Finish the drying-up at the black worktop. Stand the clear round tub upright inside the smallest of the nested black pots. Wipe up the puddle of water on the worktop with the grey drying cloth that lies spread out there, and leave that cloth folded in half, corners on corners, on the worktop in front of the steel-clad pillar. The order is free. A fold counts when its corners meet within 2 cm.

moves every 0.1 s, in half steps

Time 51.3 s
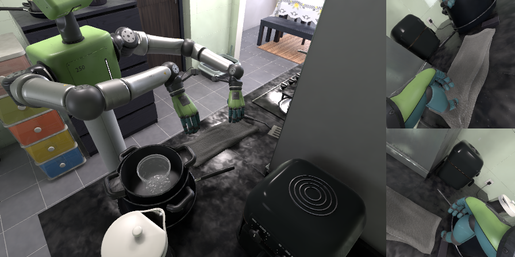C544 R495657413500600500556500417050t515515624i521579626m504579625r487580622l472582609e427593369 L543689459500600495508505600030t515476624i521431625m504431625r488430621l473428609e492637547

L492548490
L508538506
L516526516
L520512521
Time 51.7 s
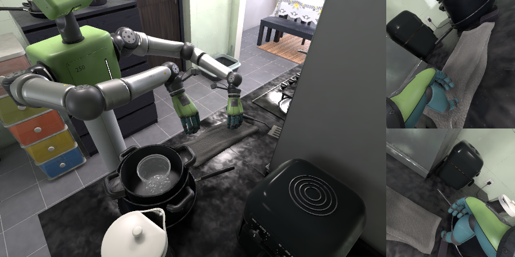C544 R495657413500600500556500417050t515515624i521579626m504579625r487580622l472582609e427593369 L542699458499600493508507599030t515476624i521431625m504431625r488430621l473428609e491641545

L523504523
L524500521
L524500521
L524500521e504492498
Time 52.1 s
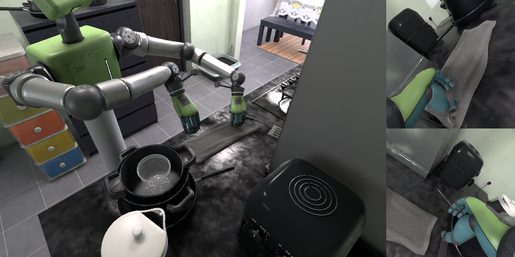C544 R495657413500600500556500417050t515515624i521579626m504579625r487580622l472582609e427593369 L547699463499600493508507599030t515475624i521431625m504431625r488430621l473428609e491641545

L524500521
L524502521
L522502520
L517500517t499501500
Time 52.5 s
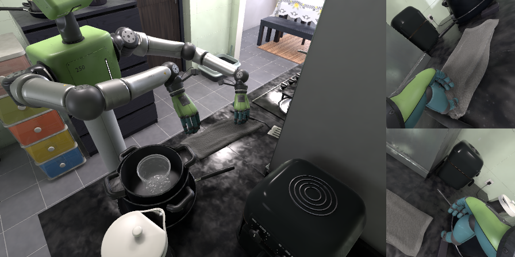C544 R495657413500600500556500417050t515515624i521579626m504579625r487580622l472582609e427593369 L553700467499600493508507599029t515475624i521431626m504430625r488430621l473428609e492640544

L513500514
L507502507t499502500
L503504502
L500504500
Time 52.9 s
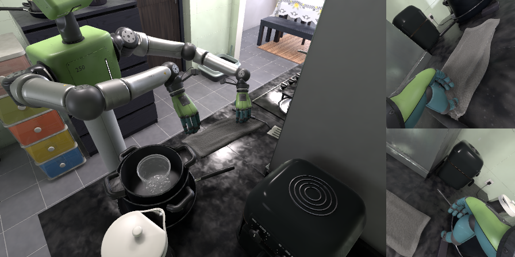C544 R495657413500600500556500417050t515515624i521579626m504579625r487580622l472582609e427593369 L554700469499600493508507599030t515475624i521431625m504431625r488430621l473428609e492640543

L500504500
L496504502t499502501
L491504506
L485502511
